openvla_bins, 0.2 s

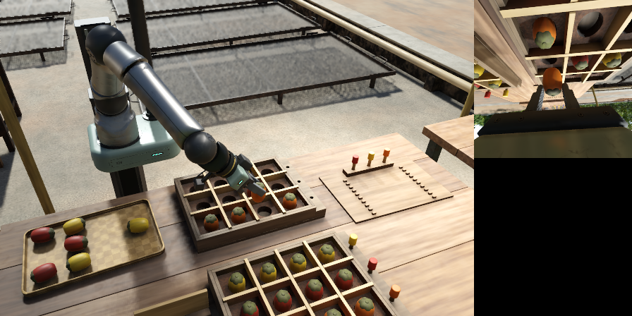R 56 78 1035, 64 46 62, -35 -55 76, 36. Base. Camera 802, -1 -81 -59

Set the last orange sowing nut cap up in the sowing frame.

138 134 132 130 133 124 70 128 128 128
